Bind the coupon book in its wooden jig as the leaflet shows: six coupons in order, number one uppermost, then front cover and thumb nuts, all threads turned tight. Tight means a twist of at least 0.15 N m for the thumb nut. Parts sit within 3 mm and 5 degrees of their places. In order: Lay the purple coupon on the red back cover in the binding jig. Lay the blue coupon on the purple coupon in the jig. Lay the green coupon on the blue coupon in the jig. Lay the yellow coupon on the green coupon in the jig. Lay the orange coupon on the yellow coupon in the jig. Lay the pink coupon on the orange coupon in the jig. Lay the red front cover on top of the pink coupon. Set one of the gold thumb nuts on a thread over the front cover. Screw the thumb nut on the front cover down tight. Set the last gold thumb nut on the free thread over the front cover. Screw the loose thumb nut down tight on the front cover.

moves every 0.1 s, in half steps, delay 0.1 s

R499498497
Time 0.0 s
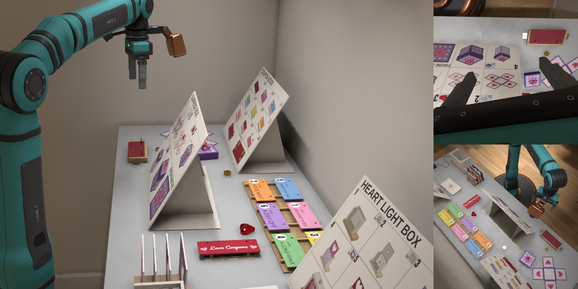C521 R444607648500600500463500593110

E502510
E509535
E517570
E525602
E530621
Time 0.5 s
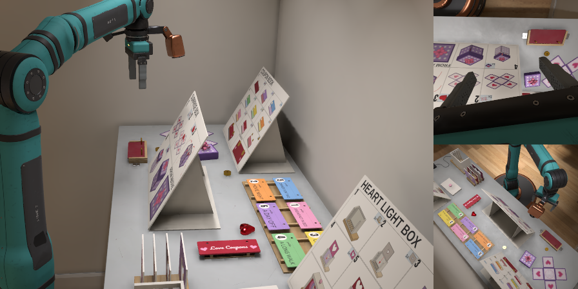C521 R444607648500600500463500593110

E530620
E524599
E516564
hold
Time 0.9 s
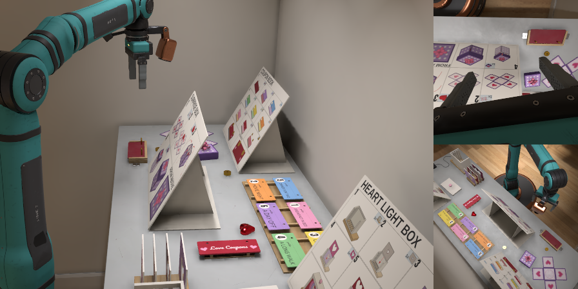C521 R444607648500600500463500593110

hold
hold
hold
hold
